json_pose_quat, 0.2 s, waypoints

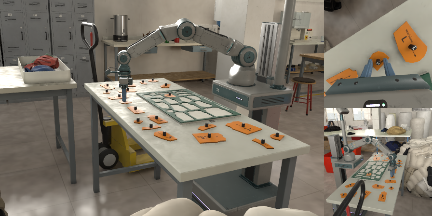R 701 -188 845, -1 0 -100, -40 -92 1, 32. Base. Camera 1275 1430 1329, -43 -85 -30, -90 44 4
{"arm": {"position": [0.701, -0.188, 0.845], "rotation": [0.002, 0.979, -0.203, -0.005], "gripper": 0.032}, "base": [0.000, 0.000, 0.000]}

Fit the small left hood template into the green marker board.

{"arm": {"position": [0.702, -0.188, 0.840], "rotation": [0.002, 0.979, -0.203, -0.004]}}
